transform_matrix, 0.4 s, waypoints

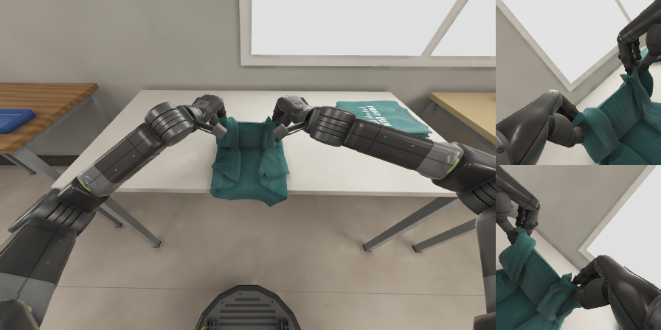R 606 -97 989, 51 18 -84, 79 27 54, 1, tips 14 36 125, 23 52 126, 1 52 127, -13 48 122, -28 49 109. L 610 82 987, 50 -20 -84, -79 29 -54, 0, tips 15 -34 124, 22 -49 125, 3 -49 126, -13 -47 121, -28 -48 109. Base. Head 0 42. Camera 130 0 1309, 67 0 -75, 0 -100 0
right matrix: -0.327 0.793 0.514 0.606 0.945 0.273 0.180 -0.097 0.002 0.544 -0.839 0.989; gripper: 0.001; thumb: 0.014 0.036 0.125; index: 0.023 0.052 0.126; middle: 0.001 0.052 0.127; ring: -0.013 0.048 0.122; little: -0.028 0.049 0.109
left matrix: -0.352 -0.790 0.502 0.610 -0.936 0.292 -0.196 0.082 0.008 -0.539 -0.842 0.987; gripper: 0.000; thumb: 0.015 -0.034 0.124; index: 0.022 -0.049 0.125; middle: 0.003 -0.049 0.126; ring: -0.013 -0.047 0.121; little: -0.028 -0.048 0.109
base: 0.000 0.000 0.000
head: -0.002 0.734

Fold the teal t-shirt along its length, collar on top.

right matrix: -0.328 0.766 0.553 0.576 0.945 0.265 0.193 -0.097 0.002 0.586 -0.811 0.959; gripper: 0.000; thumb: 0.019 0.072 0.108; index: 0.019 0.031 0.116; middle: 0.005 0.041 0.120; ring: -0.012 0.047 0.122
left matrix: -0.354 -0.763 0.541 0.580 -0.935 0.285 -0.211 0.082 0.006 -0.581 -0.814 0.957; thumb: 0.019 -0.067 0.109; index: 0.018 -0.029 0.116; middle: 0.005 -0.038 0.120; ring: -0.013 -0.046 0.121
